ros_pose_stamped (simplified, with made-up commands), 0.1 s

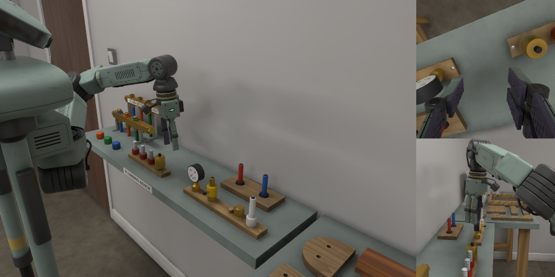R 561 -52 152, 6 -6 -100, 41 91 -3, 52. Camera -35 -783 542, 67 64 -37, 69 -72 1
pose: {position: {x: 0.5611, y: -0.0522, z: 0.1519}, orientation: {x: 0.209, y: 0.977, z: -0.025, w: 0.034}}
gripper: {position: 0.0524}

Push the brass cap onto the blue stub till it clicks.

pose: {position: {x: 0.5579, y: -0.0966, z: 0.1559}, orientation: {x: 0.285, y: 0.957, z: -0.040, w: 0.047}}
gripper: {position: 0.0440}
